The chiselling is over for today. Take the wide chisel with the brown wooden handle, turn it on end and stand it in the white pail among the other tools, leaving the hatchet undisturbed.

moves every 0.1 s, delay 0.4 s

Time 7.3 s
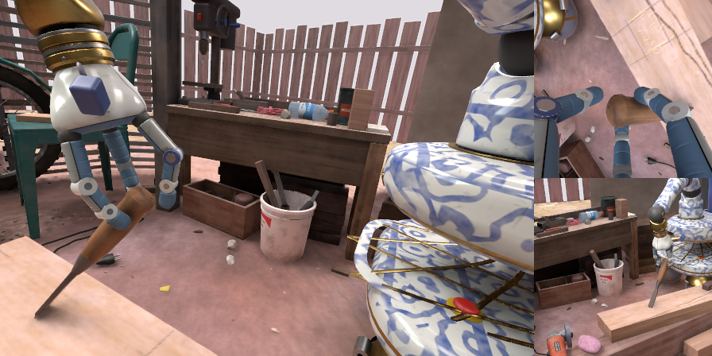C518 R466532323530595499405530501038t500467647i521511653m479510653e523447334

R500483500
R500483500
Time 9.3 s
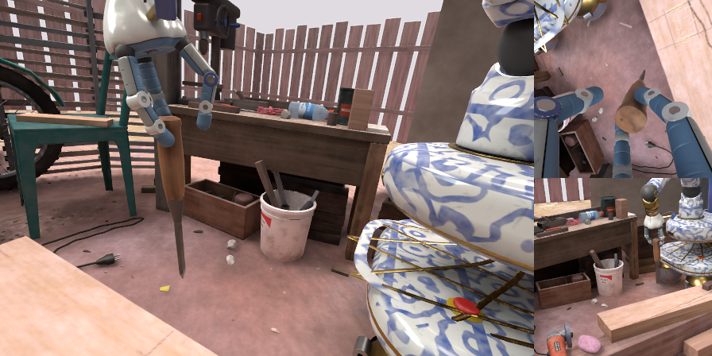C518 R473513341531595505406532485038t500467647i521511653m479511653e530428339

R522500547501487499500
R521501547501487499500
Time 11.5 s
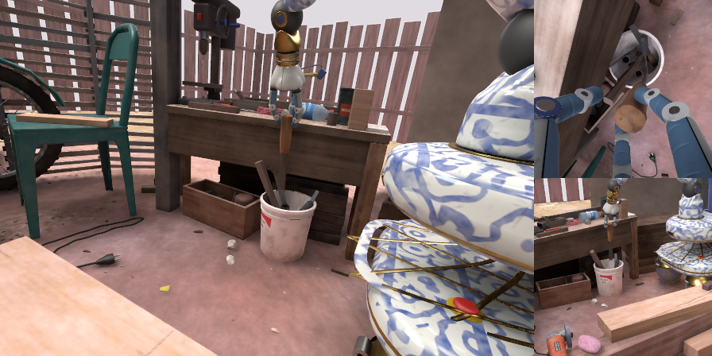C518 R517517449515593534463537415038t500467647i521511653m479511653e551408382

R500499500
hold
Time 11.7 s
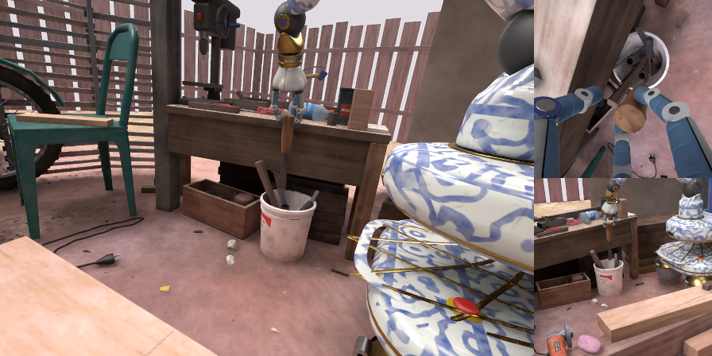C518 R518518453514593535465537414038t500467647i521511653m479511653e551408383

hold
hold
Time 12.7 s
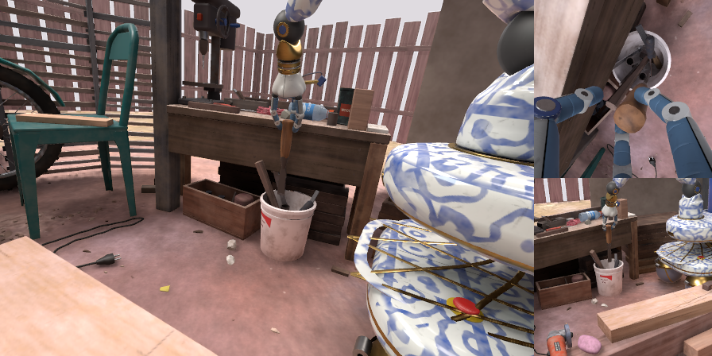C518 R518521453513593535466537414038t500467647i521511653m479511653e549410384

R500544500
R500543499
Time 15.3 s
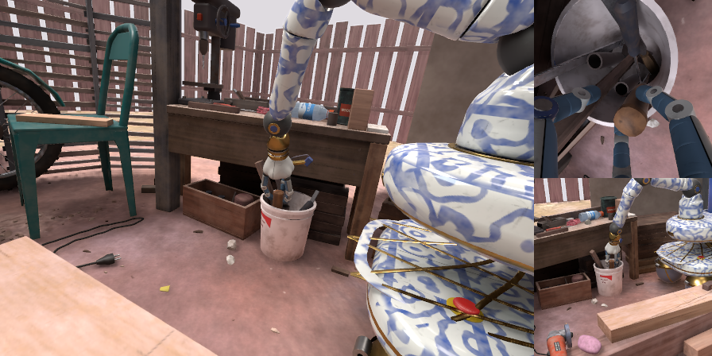C518 R517578451513593535466537413044t500463647i525512652m477511652e526449393

R495470488t500501500e502477483
R494471486t500503500e502478481
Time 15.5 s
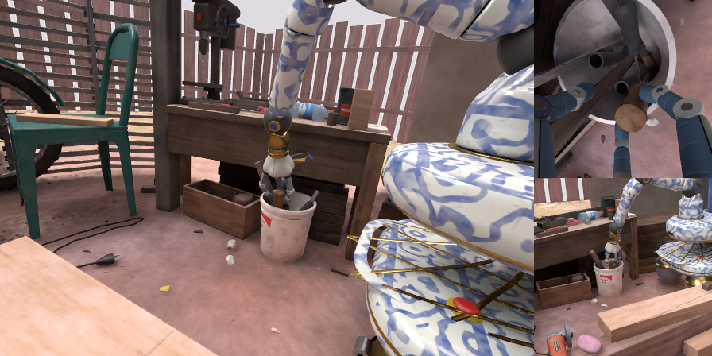C518 R517575451513593535466537413057t500455647i529515649m472515649e527447393

R494474485t500504500e504480484
R495481488t500504500e504485488
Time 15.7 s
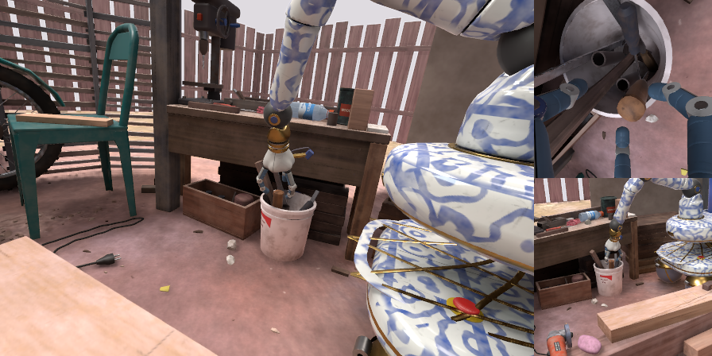C518 R516570450513593535466537413074t500448647i536521647m464520647e527443392

R496488493t500505500e502491493
R498494497t500505500i499500500e501496497
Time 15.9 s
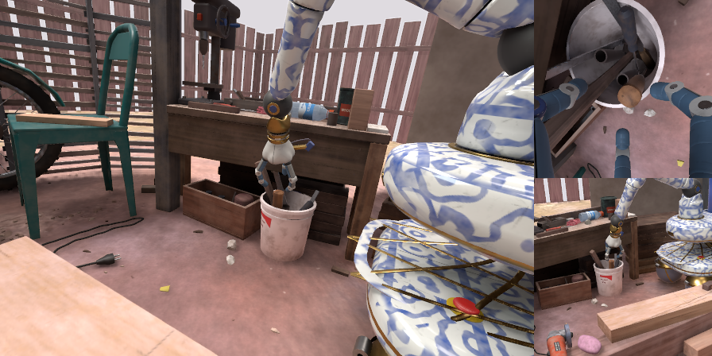C518 R515564447513593535466537413074t500449647i537521647m463521646e528438388

Rt500505500e500500500
hold
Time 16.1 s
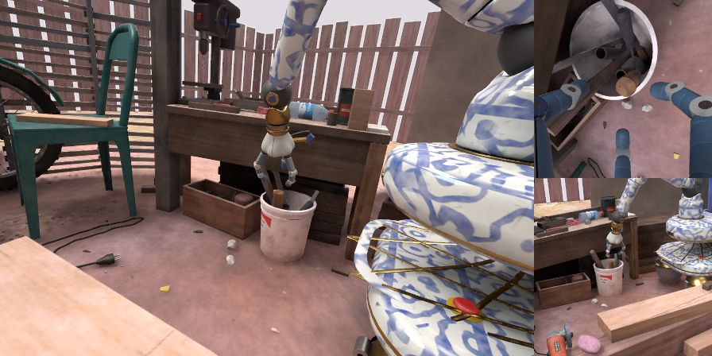C518 R514559443513593535467537413073t500451647i537521647m463521646e529433384

hold
hold
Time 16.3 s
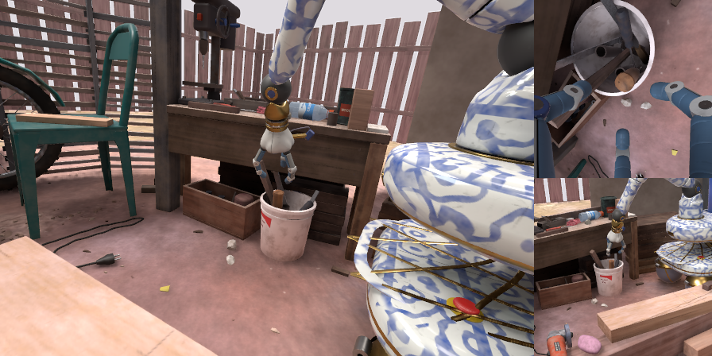C518 R513556442513593535466537413071t500454647i537521647m463521646e530431382

hold
hold
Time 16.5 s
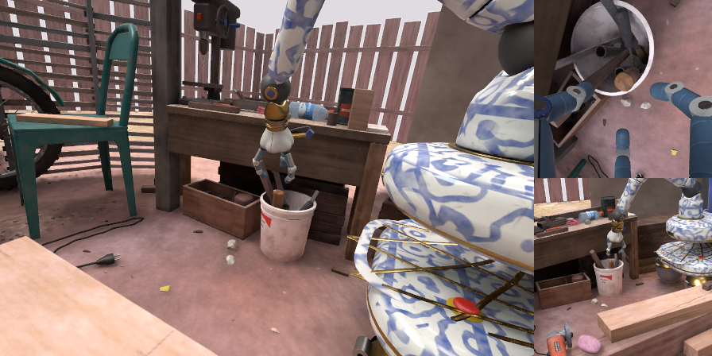C518 R513556442513593535466537413069t500457647i536521647m463521646e530431382

hold
hold
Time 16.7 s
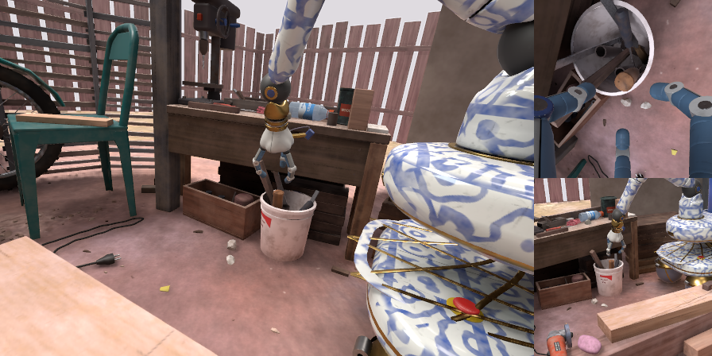C518 R513556442513593535466537413068t500458647i536521647m463521646e530431382

hold
hold
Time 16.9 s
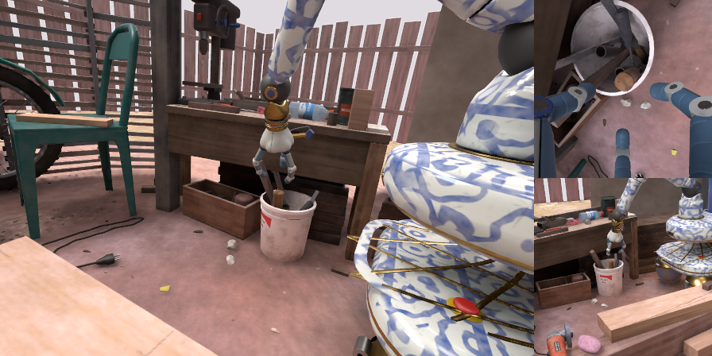C518 R513556442513593535466537413068t500458647i536521647m463521646e530431382

hold
hold
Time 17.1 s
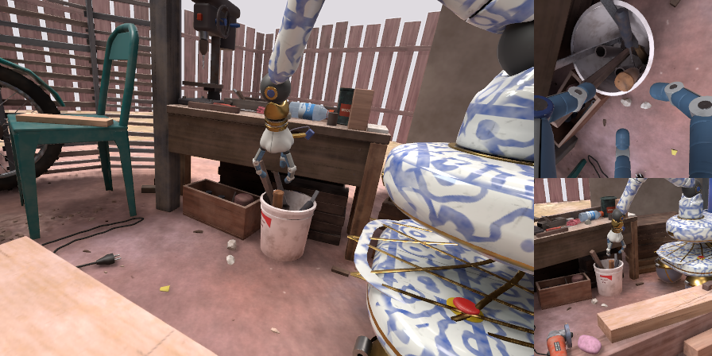C518 R513556442513593535466537413068t500458647i536521647m463521646e530431382

done
